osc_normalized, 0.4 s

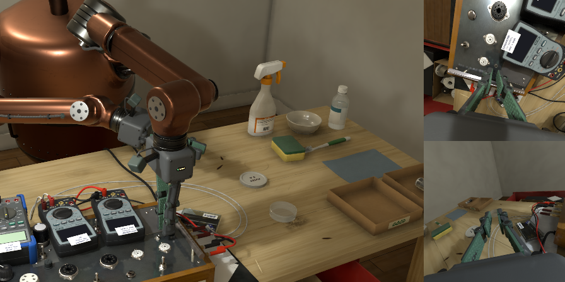R 435 515 937, 7 98 -17, 100 -7 0, 18. L 704 533 909, 0 0 -100, -71 -71 0, 13. Camera 1719 836 1659, -86 -19 -47, -25 97 7

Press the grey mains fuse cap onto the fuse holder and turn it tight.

[0.000, 0.000, 0.000, 0.000, 0.000, 0.000, 0.74, 0.004, -0.008, 0.003, -0.002, 0.002, -0.027, 1.00]
